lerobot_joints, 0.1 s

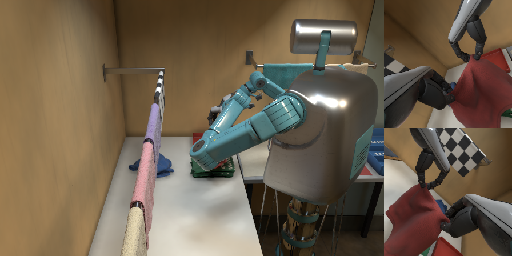R joints 40 27 -37 119 42 -79 11, 462 -71 299, 12 11 -99, 72 68 17, 3, tips 17 41 123, 21 60 125, 4 58 124. L joints 50 22 -61 127 14 -104 61, 430 50 300, 17 -1 -99, -98 13 -17, 0, tips 15 -41 123, 20 -55 125, 4 -56 124. Torso joints 417. Base. Camera -407 1159 986, 59 -67 -45, -75 -66 0
{"right_j1.pos": 39.8, "right_j2.pos": 26.9, "right_j3.pos": -36.6, "right_j4.pos": 118.8, "right_j5.pos": 42.3, "right_j6.pos": -79.4, "right_j7.pos": 11.1, "right_grip.pos": 3, "right_thumb_x.pos": 16.9, "right_thumb_y.pos": 40.7, "right_thumb_z.pos": 122.5, "right_index_x.pos": 20.6, "right_index_y.pos": 59.8, "right_index_z.pos": 124.5, "right_middle_x.pos": 4.4, "right_middle_y.pos": 58.0, "right_middle_z.pos": 123.8, "left_j1.pos": 50.5, "left_j2.pos": 21.6, "left_j3.pos": -61.2, "left_j4.pos": 127.3, "left_j5.pos": 13.6, "left_j6.pos": -103.7, "left_j7.pos": 61.2, "left_grip.pos": 0, "left_thumb_x.pos": 14.8, "left_thumb_y.pos": -41.2, "left_thumb_z.pos": 122.6, "left_index_x.pos": 19.9, "left_index_y.pos": -55.5, "left_index_z.pos": 124.9, "left_middle_x.pos": 4.4, "left_middle_y.pos": -55.7, "left_middle_z.pos": 124.4, "t1.pos": 416.7, "forward.pos": 0.0, "left.pos": 0.0, "turn_left.pos": 0.0}

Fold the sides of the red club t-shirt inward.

{"right_j1.pos": 42.2, "right_j2.pos": 25.4, "right_j3.pos": -37.1, "right_j4.pos": 113.8, "right_j5.pos": 43.8, "right_j6.pos": -77.3, "right_j7.pos": 7.7, "right_grip.pos": 0, "right_thumb_x.pos": 16.7, "right_thumb_y.pos": 53.2, "right_thumb_z.pos": 117.2, "right_index_x.pos": 20.2, "right_index_y.pos": 49.0, "right_index_z.pos": 120.6, "right_middle_x.pos": 4.6, "right_middle_y.pos": 54.5, "right_middle_z.pos": 122.3, "left_j1.pos": 51.1, "left_j2.pos": 21.2, "left_j3.pos": -60.3, "left_j4.pos": 124.9, "left_j5.pos": 13.5, "left_j6.pos": -103.4, "left_j7.pos": 61.2, "left_grip.pos": 0, "left_thumb_x.pos": 17.3, "left_thumb_y.pos": -55.8, "left_thumb_z.pos": 116.7, "left_index_x.pos": 19.7, "left_index_y.pos": -43.5, "left_index_z.pos": 120.0, "left_middle_x.pos": 4.0, "left_middle_y.pos": -51.3, "left_middle_z.pos": 122.1, "t1.pos": 416.7, "forward.pos": 0.0, "left.pos": 0.0, "turn_left.pos": 0.0}
